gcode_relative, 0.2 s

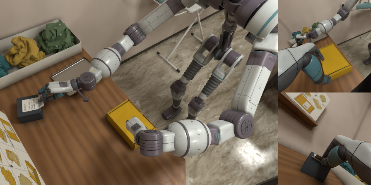R 1009 -342 876, 72 -29 -63, 58 -22 78, 0, tips 22 48 154, 25 67 156, 8 55 93. L 753 131 932, -21 -1 -98, -1 100 0, 46, tips 21 -13 153, 22 -103 154, 9 -54 93. Base. Camera 1103 406 1895, -43 -38 -82, -76 64 10

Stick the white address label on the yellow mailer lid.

T1 G91 G1 X-0.1 Y0.4 Z0.3
T1 M100 (thumb) 1.0 7.2 -3.2
T1 M100 (index) 1.4 -10.0 -3.8
T1 M100 (middle) 0.1 -0.6 -3.5
T2 G91 G1 X0.0 Y0.0 Z0.0 A0.0 B0.0 C0.0 S45.7
